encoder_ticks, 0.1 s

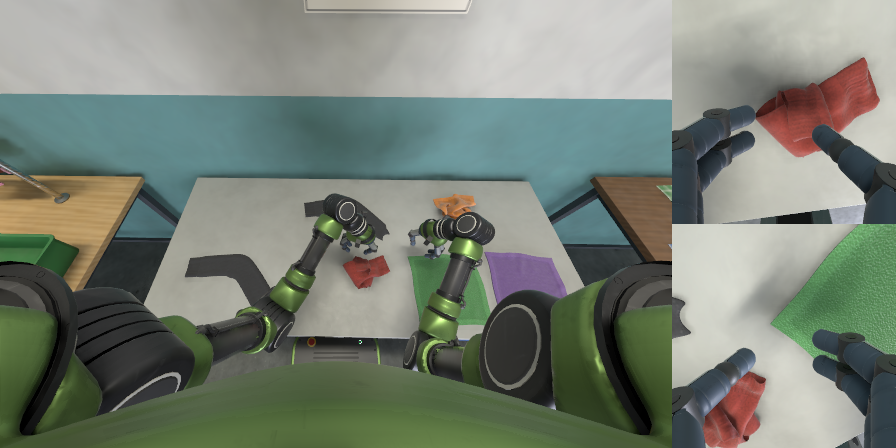R joints 25 -5 120 39 -100 117, 426 -308 911, 0 0 -100, -64 -77 0, 45, tips 0 -32 146, 12 31 146, -12 31 147. L joints -33 9 105 39 -100 116, 417 -77 921, 0 1 -100, -31 -95 -1, 45, tips 0 32 145, 12 -31 147, -12 -31 147. Torso joints 662. Base. Head 0 60. Camera 99 -1 1651, 50 0 -87, 0 -100 0
2335,1989,3411,2495,913,3377,45,0,-32,146,12,31,146,-12,31,147,1674,2154,3240,2490,913,3372,45,0,32,145,12,-31,147,-12,-31,147,662,0,0,2048,2048,2731

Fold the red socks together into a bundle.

2333,1992,3408,2502,899,3361,37,0,-26,146,12,26,146,-12,26,147,1693,2158,3236,2493,908,3366,45,0,32,145,12,-31,147,-12,-31,147,662,0,0,2048,2047,2731
